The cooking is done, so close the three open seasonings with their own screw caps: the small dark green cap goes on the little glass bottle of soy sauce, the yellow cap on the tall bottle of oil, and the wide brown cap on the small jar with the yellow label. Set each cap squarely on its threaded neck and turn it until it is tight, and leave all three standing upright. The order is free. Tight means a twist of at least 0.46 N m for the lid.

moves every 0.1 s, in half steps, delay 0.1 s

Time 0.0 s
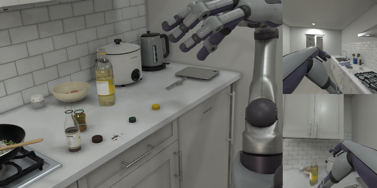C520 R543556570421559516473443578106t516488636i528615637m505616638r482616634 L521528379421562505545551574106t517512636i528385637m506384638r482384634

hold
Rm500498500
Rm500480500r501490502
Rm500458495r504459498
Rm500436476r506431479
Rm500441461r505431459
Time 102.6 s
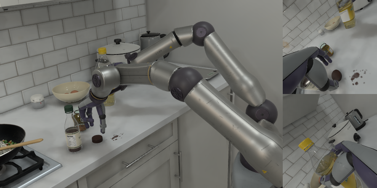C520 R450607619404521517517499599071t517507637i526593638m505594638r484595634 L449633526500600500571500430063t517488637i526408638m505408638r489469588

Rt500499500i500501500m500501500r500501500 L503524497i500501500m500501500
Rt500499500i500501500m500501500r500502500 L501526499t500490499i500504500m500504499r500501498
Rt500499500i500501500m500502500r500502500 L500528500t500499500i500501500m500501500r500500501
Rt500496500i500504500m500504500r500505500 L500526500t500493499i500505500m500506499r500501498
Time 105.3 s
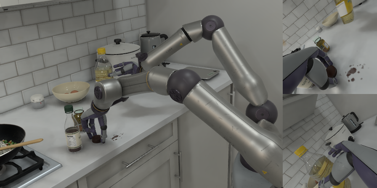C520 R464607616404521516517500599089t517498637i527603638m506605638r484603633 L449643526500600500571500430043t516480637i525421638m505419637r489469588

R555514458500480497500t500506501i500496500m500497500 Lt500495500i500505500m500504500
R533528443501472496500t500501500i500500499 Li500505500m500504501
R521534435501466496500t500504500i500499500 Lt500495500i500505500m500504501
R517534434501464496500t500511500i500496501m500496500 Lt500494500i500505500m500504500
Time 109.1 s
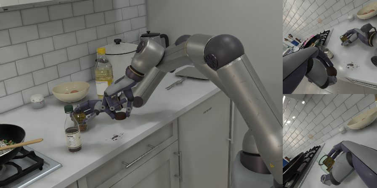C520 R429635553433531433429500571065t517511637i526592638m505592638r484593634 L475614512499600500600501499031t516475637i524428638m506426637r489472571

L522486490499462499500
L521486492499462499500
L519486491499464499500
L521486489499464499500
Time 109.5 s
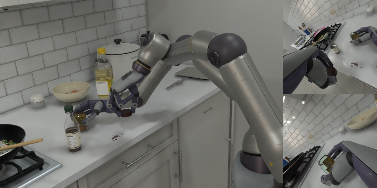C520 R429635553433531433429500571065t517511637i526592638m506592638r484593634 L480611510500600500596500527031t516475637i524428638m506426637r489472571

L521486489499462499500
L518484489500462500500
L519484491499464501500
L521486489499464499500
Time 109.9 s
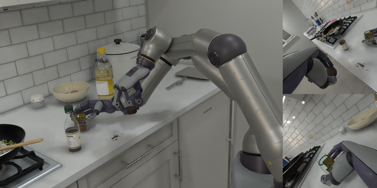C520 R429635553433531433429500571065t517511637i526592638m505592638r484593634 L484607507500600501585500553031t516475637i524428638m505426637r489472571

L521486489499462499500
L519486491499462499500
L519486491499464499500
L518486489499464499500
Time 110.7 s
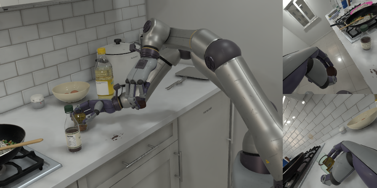C520 R429635553433531433429500571065t517511637i526592638m505592638r484593634 L492601503500600500549500587031t516475637i524428638m506426637r489472571

hold
Lt502466489m500516494
Rt500503500i500497500m500497500r500497500
Rt500505500i499495500m500495500r500495500
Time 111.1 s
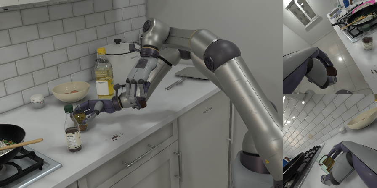C520 R429635553433531433429500571065t517511637i526592638m506592638r484593634 L492601503500600500549500587031t516475637i524428638m506426637r489472571

Rr500495500
Rt500504500i500495500m500495500r500495500
Rt500504500i500495500m500495500r500495500
Rt500504500i500495500m500495500r500495500
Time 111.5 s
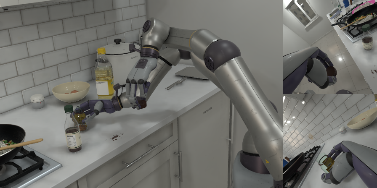C520 R429635553433531433429500571054t517516637i526586638m506586638r485587634 L492601503501600500549500587031t516475637i524428638m506426638r489472571

Rt500504500i500495500m500495500r500495500
Rt500504500i500495500m500496500r500495500
Rt499499500i500496500m500496500r500495500
Ri500496500m500496500r500495500
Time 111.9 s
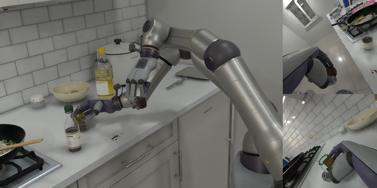C520 R429635553433531433429500571045t517519637i525580638m505581638r486581634 L492601503501600500549500587031t516475637i524428638m506426638r489472571

Rt500502500i500500501m500501500r500495500
Rt501516497i500495499m500499499
Rt502529494i499487497m500494498r500497499
Rt503536490i499481494m500490497r500494499
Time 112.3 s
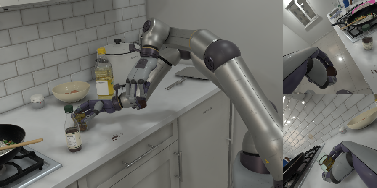C520 R429635553433531433429500571042t517520637i525579638m505580637r486578634 L492601503501600500549500587031t516475637i524428638m506425638r489472571

Rt502533490
Rt502534490i498479494m500489497
Rr501493498
Rt501534490
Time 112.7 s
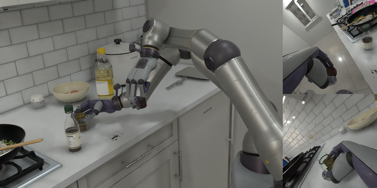C520 R429635553433531433429500571040t518522637i525578638m505579637r486578634 L492601503501600500549500587031t516475637i524428638m505426638r489472571

Ri498480494
L500504500500496500500
R500490500 L499522499500484500500
R503476497 L499538499500474500500
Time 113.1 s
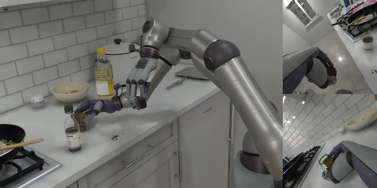C520 R429635553433531433429500571040t518521637i525578638m505578637r486577634 L492602503500600500546500589031t516475637i524428638m505425638r489472571

R512462489500494500500 L501526499499480501500
R527458479500486500500
R548472465499478501500 L500500500500498500500
R561492453499470501500
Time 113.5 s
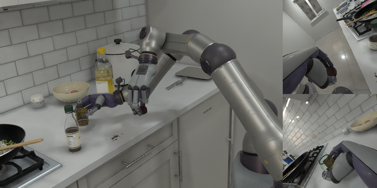C520 R432628550436531430426500567040t518521637i525577638m506578637r486577634 L492607503500600500536500593031t516475637i524428638m505425638r489472571

R568500448500468500500
R570500447500466500500
R571500445500464500500
R571502445499464499500
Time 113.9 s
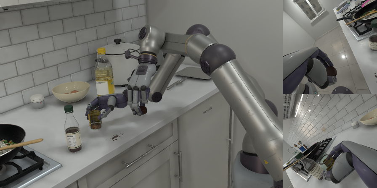C520 R449627537456531416411500546040t518521637i525577638m505578637r486577634 L492607503500600500536500593031t516475637i524428638m505425638r489472571

R569500444499466499500
R569500444499466501500
R569500444499464501500
R569500444499464499500t500535489i499481495
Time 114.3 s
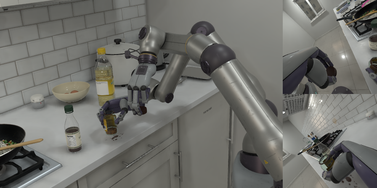C520 R465627525478531408403500523040t518521637i525577638m505578637r486577634 L492607503500600500536500593031t516475637i524428638m506425638r489472571

R569500444500466500500
R569500444500466500500
R569500444500464500500
R567502444500466500500 Lt504466489
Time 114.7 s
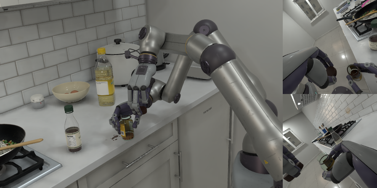C520 R481627512502531405400500498040t517522637i525577638m505578637r486577634 L492607503500600500536500593031t516475637i524428638m506425638r489472571

R553502456499474499500
R538500470499480499500
R519500485
hold
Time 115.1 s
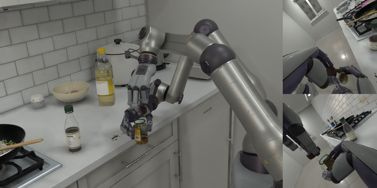C520 R492627504518531407402500481040t517522637i525577638m506578637r486577634 L492607503500600500536500593031t516475637i524428638m505426638r489472571

hold
hold
hold
L497508500501500499500
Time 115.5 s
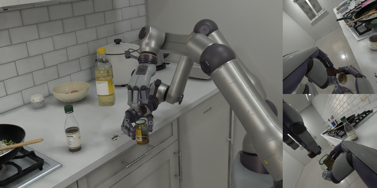C520 R492628504518531407402500481040t517522637i525577638m505578637r486577634 L492607503500600500536500593031t516475637i524428638m506426638r489472571

L493514499501500496500
L493516499
L496514499
L499510499
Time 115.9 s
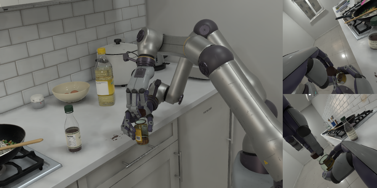C520 R492628504518531407402500481040t517522637i525577638m505578637r486577634 L491609503502600500536499593031t516475637i524428638m505426638r489472571

L500504500
hold
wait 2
L499504501
L499508501
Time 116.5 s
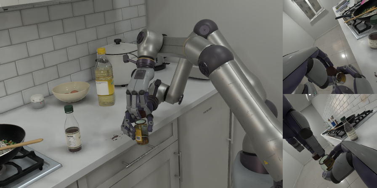C520 R492628504518531407402500481040t517522637i525577638m505578637r486577634 L491610503502600500536499593031t516475637i524428638m506426638r489472571

L500508500
L500506500
L500506500
L500506500
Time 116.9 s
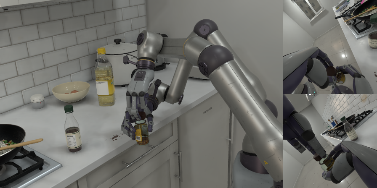C520 R492628504518531407402500481040t517522637i525577638m506578637r486577634 L491612503502600500536499593031t516475637i524428638m505426638r489472571

L500504500
Rt499534490 L500504500
hold
hold
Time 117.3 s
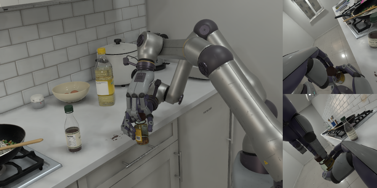C520 R492628504518531407402500481040t517521637i525577638m506578637r486577634 L491613503502600500536499593031t516475637i524428638m505426638r489472571

hold
L500502500
L500506500
L500506500
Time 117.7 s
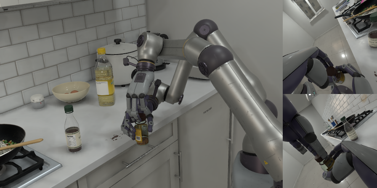C520 R492628504518531407402500481040t516521637i525577638m506578637r486578634 L491613503502600500536499593031t516475637i524429638m506426638r489472571

L500506500
R500498500
L500504500500504500500
L499504501501528499500
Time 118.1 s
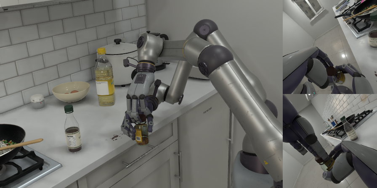C520 R492628504518531407402501481040t516521637i525577638m506578637r486578634 L491614503502600500536500593031t516475637i524429638m505426638r489472571

Rt501535490 L500502503503554500500
L500502503504580501500
L500502503504600501500
L501502501504608498500
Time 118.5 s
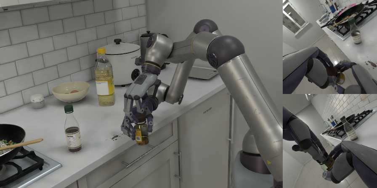C520 R492628504518531407402501481040t516522637i525578638m506579638r486578634 L491614503502600500573499568031t517475637i524429638m506426637r489472571

L501502501504608498500
L503502500506608500500
L503502500506606500500
L501502499504596501500
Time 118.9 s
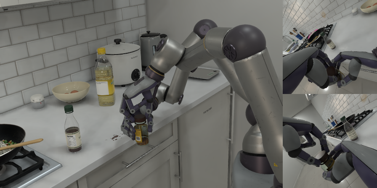C520 R492628504519531407402501481040t516522637i525578638m506579638r486578634 L491615504502600499600497494031t518475637i524429638m506427637r489472571

L500500497504582501500
L500500497504574501500
L497502497503568500500
L497502497503564500500
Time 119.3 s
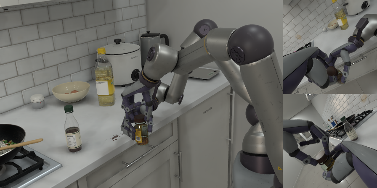C520 R492628504518531407402500481040t516522637i525578638m506579638r486578634 L492615504502600499578498438031t518475637i524429638m505427637r489472571

Rt502534489 L497502497503562500500t500466488
L499502499503564500500
L499502499501570499500
L499502499503574500500t498466489
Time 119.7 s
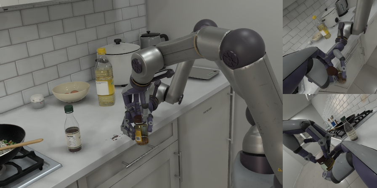C520 R492628504518531407402501481040t517522637i525578638m506579638r486578634 L492615503501600499541499409031t519475637i524428638m506426638r489472571

L499502499504584498500
L499502499504598498500
L497504500504608498500
L499504499503608500500
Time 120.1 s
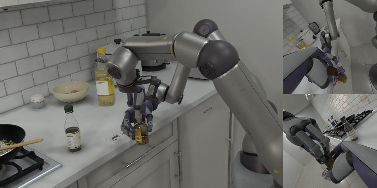C520 R492628504518531407402501481040t517522637i525578638m506579638r486578634 L492615503501600500477500403031t517475637i524428638m506426638r489472571

L497506497503596500500
L498504496501576499500
L497504497500548497500
L499504499499522499500
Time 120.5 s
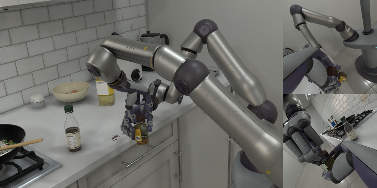C520 R492628504518531407402501481040t517522637i525578638m506579638r486578634 L492615503501600501426501432031t517474637i524428638m506426638r489472571

L499504499
Rt500533490m500488496
L497504500500500500500t500470491i499517495m500515494
Lt500486497i500508498m500507497
Lt500501500i500499500m500499500
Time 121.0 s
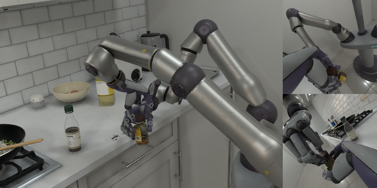C520 R492628504518531407402501481040t517522637i525578638m505579638r486578634 L492615503502600501420502440032t516475637i524428638m505425638r489472571

Li500499500m500499500
Lt500502500i500499500m500499500
Lt500502500i500499500m500499500
Lt500504500i500497500m500497500
Lt500506500i501490499m500492499r500499508
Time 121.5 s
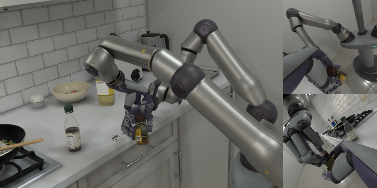C520 R492627504519531407402500481040t517522637i525578638m505579638r486578634 L492615503502600500420502440037t517477637i525424638m505422638r489472571

Lt500504500i501490499r500499510
Li501493499m500496499r500497512
Li500499500r500498510
Lt500499500m500501500r500498507
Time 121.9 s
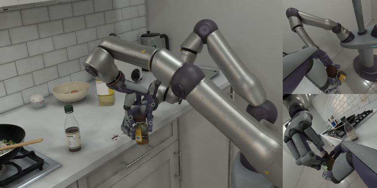C520 R492627504518531407402500481040t517522637i525578638m505579638r486578634 L492615503502600500420502440050t516482637i526414637m506415637r489471582

Lr500499504
L500498500i500501500
Lr500500501
L499498501500484500500r500500501
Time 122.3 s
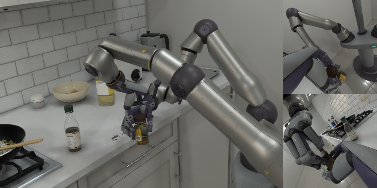C520 R492627504518531407402500481040t517522637i525578638m506579638r486578634 L492615503502600500420502440048t517481637i525416638m506416637r489469587

L499498501499460499500
L499498499499436499500
L500498500499418501500
L500496500499408501500
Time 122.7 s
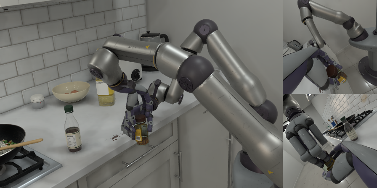C520 R492627504518531407402500481040t517522637i525578638m506579638r486578634 L492615503502600500446501416048t517481637i525416638m505416637r489469588

L500498500499406501500
L500498500499406501500
L500498500497410500500
L500498500499418501500
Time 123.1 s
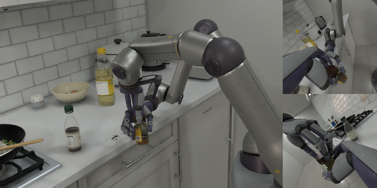C520 R492627504518531407402500481040t517522637i525578638m505579638r486578634 L492615503503600499512499401048t517481637i525416638m505416637r489469588

L500498500500434503500
L501496501500456503500
L500498503
L500500503499496501500
